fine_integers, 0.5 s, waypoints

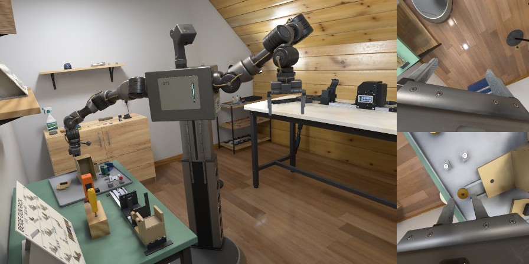R 52 -772 912, 0 0 -100, 80 60 0, 39. L 353 513 1282, 0 0 -100, 0 100 0, 110. Base. Camera 1465 471 1527, -92 -27 -27, -25 96 -9
5164,-77230,91185,14042,28080,-20,3878,35325,51284,128182,-1,-31415,5,11000,0,0,0

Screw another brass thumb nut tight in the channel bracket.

5220,-77315,87179,14027,28082,-19,3878,35335,51299,128175,-6,-31416,3,11000,26,-1,2
